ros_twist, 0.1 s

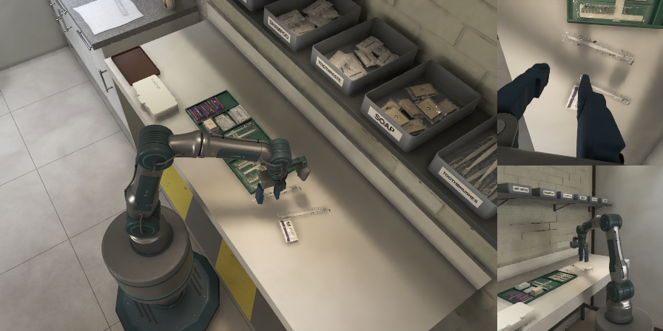R 461 -222 113, 1 2 -100, 97 -23 0, 50. Base. Camera -61 -843 1422, 32 49 -81, 84 -55 0

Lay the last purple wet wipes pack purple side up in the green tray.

twist: {linear: {x: -0.004, y: -0.251, z: 0.005}, angular: {x: -0.03, y: -0.03, z: -0.15}}
gripper: {position: 0.050}
cmd_vel: {linear: {x: 0.000, y: 0.000}, angular: {z: 0.00}}
